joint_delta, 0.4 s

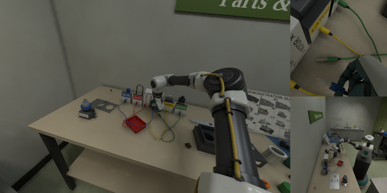R joints -20 126 72 -58 70 -41, 506 -528 66, 50 15 -85, -71 -49 -50, 0, tips 17 36 105, 18 57 108, 6 45 63, -10 42 56, -22 42 51. Torso joints 195. Base. Head -43 20. Camera 156 -69 464, 61 -64 -47, -67 -73 13

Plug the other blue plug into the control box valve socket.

R449509460534478475499t505525484i506476482m500500500r500500500l500500500 B500500500
